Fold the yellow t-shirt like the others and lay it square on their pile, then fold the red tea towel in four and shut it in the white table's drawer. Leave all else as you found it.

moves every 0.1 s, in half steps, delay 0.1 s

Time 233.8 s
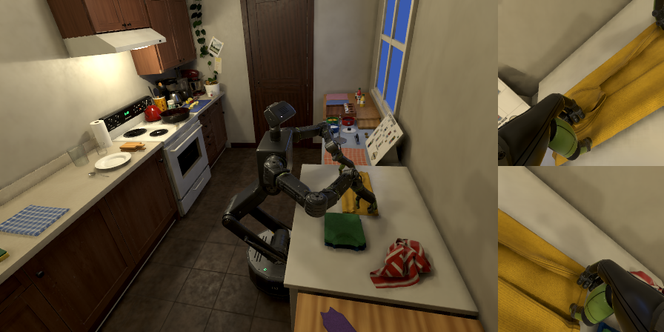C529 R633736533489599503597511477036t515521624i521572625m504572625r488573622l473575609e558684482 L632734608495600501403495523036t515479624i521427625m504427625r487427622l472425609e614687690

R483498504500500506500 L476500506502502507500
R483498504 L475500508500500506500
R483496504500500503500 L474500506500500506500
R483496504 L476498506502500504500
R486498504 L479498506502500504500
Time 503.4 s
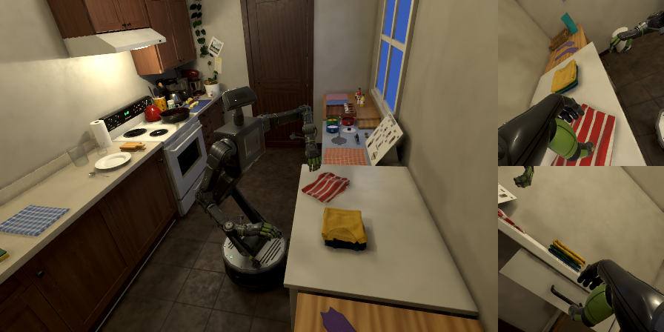C529 R509750505577561481560421486044t515518624i521577625m504577625r487578622l472580610e412726572 L575704596500600500495500600051t515486625i521420625m503419626r487419622l472417610e582655695

R525512495t500501500m500499500e514506486
R524512494t500501500r500498500l500498500
R524510494t500499500i500499500m500499500
R524510494t500501500r500498500l500498500
R525512495t500505499i500497500m500499500
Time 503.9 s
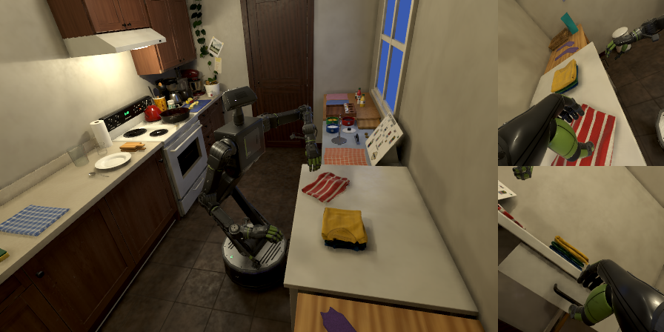C529 R516753504577561482560421486041t515519625i521576625m504576625r487576622l472578609e418728568 L575704596500600500495500600051t515486625i521420625m503419626r487419622l472417610e582655695

R522512495t500501500i500499500m500499500
R513506498
hold
hold
Rt500499500
hold
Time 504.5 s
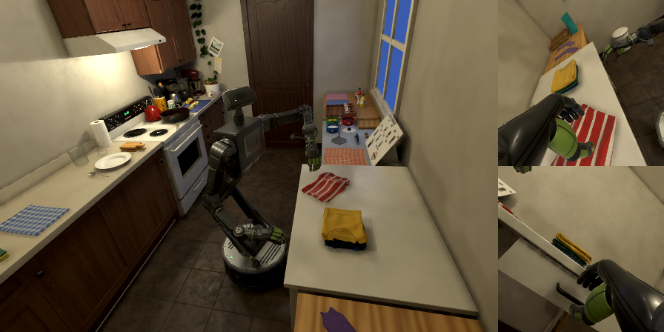C529 R521756503577561482560421486039t515520625i521574625m504574625r487575622l472577609e422730567 L575704596500600500495500600051t515486625i521420625m503419626r487419622l472417610e582655695

R500498500
R503500500t500501500i500499500m500499500r500499500l500499500
R510506498t500501500
R514510496t500503500i500498500r500498500
R515512497t500508499i500496500m500498500
R515510497t500503500i500499500m500499500l501498500
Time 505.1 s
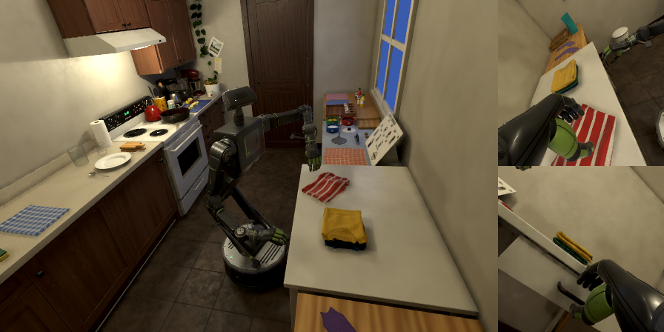C529 R523758502577561482560421486037t515521625i521572625m504574625r487573622l472576609e424730566 L575704596500600500495500600051t515486625i521420625m503419626r487419622l472417610e582655695

R515510497t500499500m500499500
R515510497t500497500i500501500m500499500r500499500
R513512498l500499500
R510508498i500499500m500499500
R506502500
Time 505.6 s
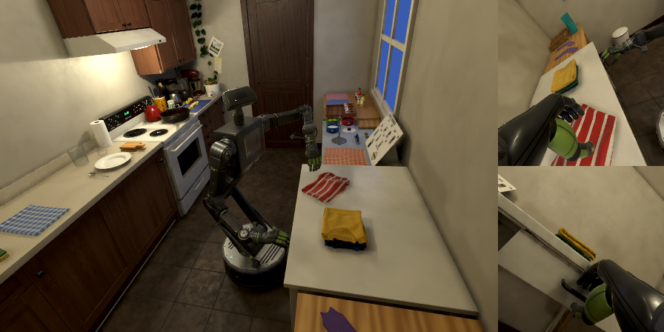C529 R527761502577561482560421486034t515522624i521572625m504571625r487572622l473574609e429732565 L575704596500600500495500600051t515486625i521420625m503419626r487419622l472417610e582655695

hold
Rt500504500i500495500m500496500r500495500l500496500
hold
Rt500504500i500495500m500496500r500495500l500496500
Rt500504500i500495500m500496500r500495500l500495500
Ri500495500m500496500r500495500l500495500
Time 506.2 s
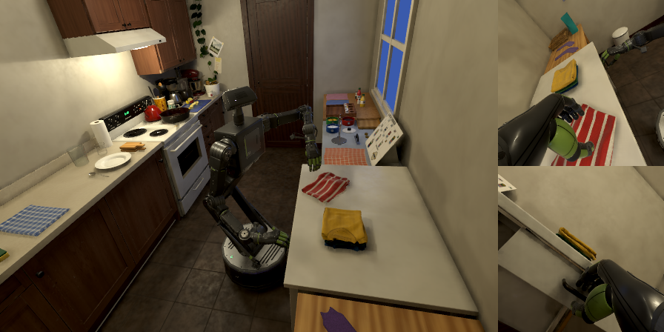C529 R528761502577561482560421486025t515526624i521566625m504566625r487567622l472570610e430732565 L575704596500600500495500600051t515486625i521420625m503419626r487419622l472417610e582655695

Rt500504500i500495500m500496500r500495500l500494500
Rt500504500i500495500m500496500r500494500l500494500
Rt500504500i500495500m500496500r500495500l500494500
Rt500504500i500494500m500496500r500494500l500494500
Rt500504500i500494500m500496500r500494500l500494500
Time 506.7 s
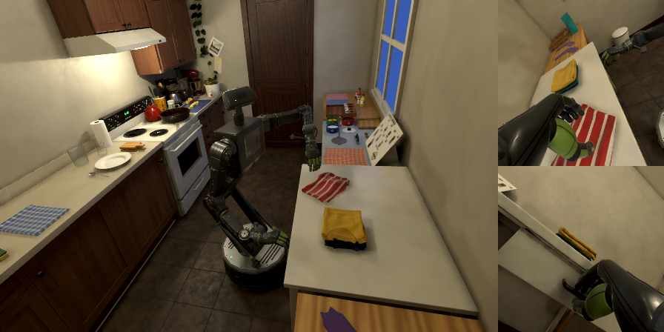C529 R528761502577561482560421486013t515531624i521559626m504560625r487559622l472561610e430732565 L575704596500600500495500600051t515486625i521420625m503419626r487419622l472417610e582655695

Rt500504500i500494500m500496500r500494500l500494500
Rt499500500i500495499m500496500r500495500l500495500
Rt500499500m500496500r500499500
Ri500498500m500496501
Rt500507498i500497499m500500499r501497499l501497500
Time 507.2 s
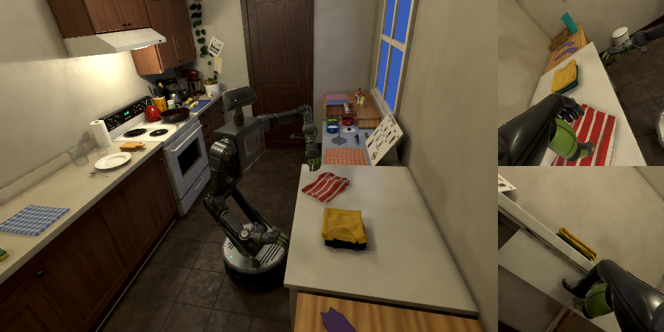C529 R528761502577561482560421486005t515533625i521552625m504554625r487553622l472553610e430732565 L575704596500600500495500600051t515486625i521420625m503419626r487419622l472417610e582655695

Rt502520494i499490496m500497498r501496498
Rt503531487i498483492m500495496r501495498
Rt504533484i498482491m500493496r501494497
Rt504533484i498481491m500493497l500497499
hold
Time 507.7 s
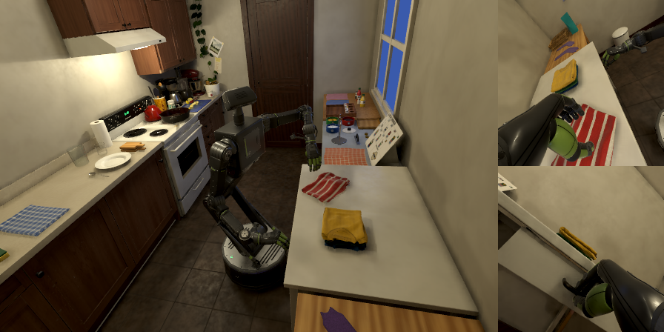C529 R528762502577562482560421486000t515537624i521550625m504551623r487552622l472551610e430732565 L575704596500600500495500600051t515486625i521420625m503419626r487419622l472417610e582655695

Rm501494497
Rl501497499
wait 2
R492496501
R487496502
R482496503
R479496503
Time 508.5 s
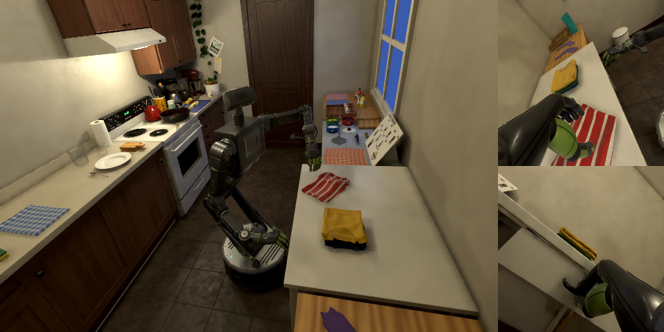C529 R528762502577562482560421487000t515537624i520550625m504551624r488552622l472550610e430732565 L575704596500600500495500600051t515486625i521420625m503419626r487419622l472417610e582655696

R474496506
R471496507
R467496508
R462496510
R458496509e470490514
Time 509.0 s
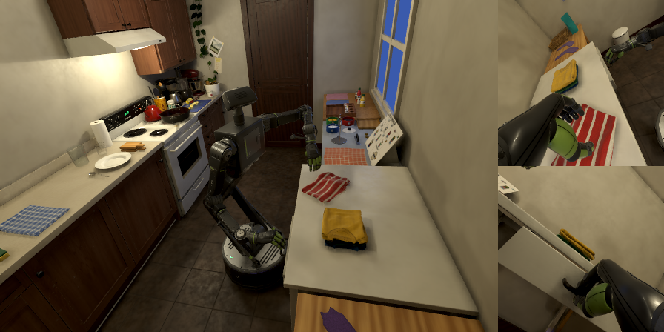C529 R522762503577562481560421487000t515537624i520550625m504551624r488552622l472550610e426731568 L575704596500600500495500600051t515486625i521420625m503419626r487419622l472417610e582655696

R456496512e467490514
R453496512
R453494512
R451494514e464484514
R451496514e457480508
